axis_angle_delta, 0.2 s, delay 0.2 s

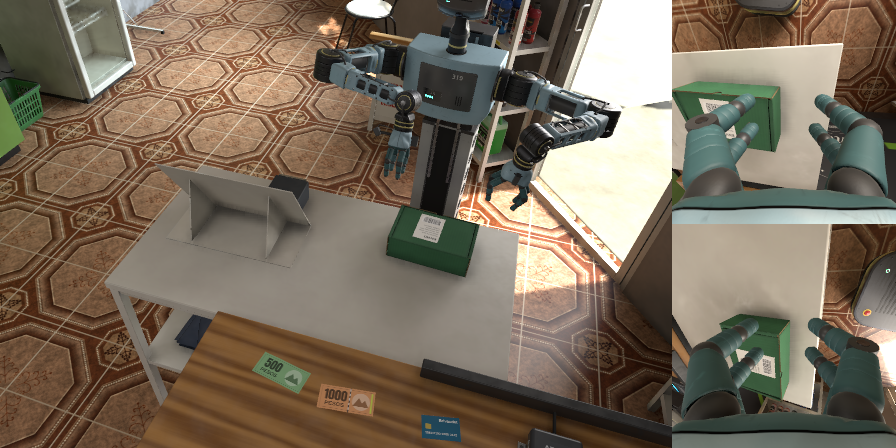R 458 -37 1020, 34 3 -94, -94 -8 -34, 51, tips 19 -34 131, 19 33 131, -19 33 131, -19 -33 131. L 449 301 1031, 2 -18 -98, -9 98 -18, 61, tips 19 39 131, 19 -38 132, -19 -38 131, -19 38 131. Base. Camera 1732 354 2022, -66 -31 -68, -44 90 2

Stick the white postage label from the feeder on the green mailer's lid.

right position: -3.1 -6.9 0.9; rotation: -0.31 0.91 -0.25 0.2; gripper: 5.9; thumb: 0.0 -0.4 0.0; index: 0.0 0.5 0.0; middle: 0.0 0.5 0.0; ring: 0.0 -0.5 0.0
left position: -3.9 3.2 1.0; rotation: 0.50 0.85 -0.17 0.2; gripper: 6.9; thumb: 0.0 0.4 0.0; index: 0.0 -0.5 0.0; middle: 0.0 -0.5 0.0; ring: 0.0 0.5 0.0
base: 0.0 0.0 0.0
